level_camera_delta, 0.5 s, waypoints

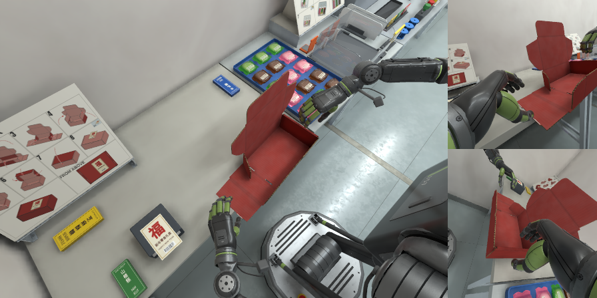R 332 691 500, -19 98 -8, -90 -21 -38, 57, tips 15 11 124, 21 82 125, 4 83 125, -12 83 121, -28 85 109. L 34 749 188, 27 68 68, 41 56 -72, 62, tips 15 -10 125, 21 -85 126, 4 -87 125, -12 -85 122, -27 -87 109. Base. Camera 1597, 0 87 48, 100 0 0

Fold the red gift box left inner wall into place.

R463504458501538494499t500500500i500500500m500500500r500500500l500500500 L547509478500504527499t500501499i500501500m500502500r500500500l500500500
